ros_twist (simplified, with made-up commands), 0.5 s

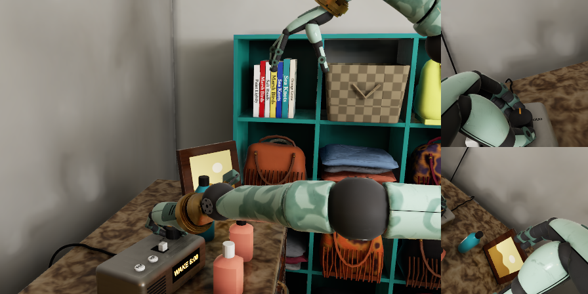R 449 -74 1120, 0 0 -100, 100 0 0, 81, tips 13 -10 103, 18 89 104, 3 90 105. L 630 107 825, 26 -60 -76, -96 -22 -15, 20, tips 14 -22 104, 19 -55 105, 4 -55 104. Camera 252 734 1155, 40 -89 -23, -91 -41 0

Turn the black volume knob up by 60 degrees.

right_twist: {linear: {x: 0.002, y: 0.002, z: 0.000}, angular: {x: 0.00, y: 0.00, z: 0.00}}
right_gripper: {position: 0.081}
right_thumb: {thumb_x: 0.000, thumb_y: 0.000, thumb_z: 0.000}
right_index: {index_x: 0.000, index_y: 0.000, index_z: 0.000}
right_middle: {middle_x: 0.000, middle_y: 0.000, middle_z: 0.000}
left_twist: {linear: {x: 0.000, y: 0.007, z: 0.044}, angular: {x: 0.01, y: 0.03, z: 0.02}}
left_gripper: {position: 0.028}
left_thumb: {thumb_x: 0.001, thumb_y: 0.040, thumb_z: 0.011}
left_index: {index_x: 0.002, index_y: -0.031, index_z: 0.007}
left_middle: {middle_x: 0.000, middle_y: -0.018, middle_z: 0.004}
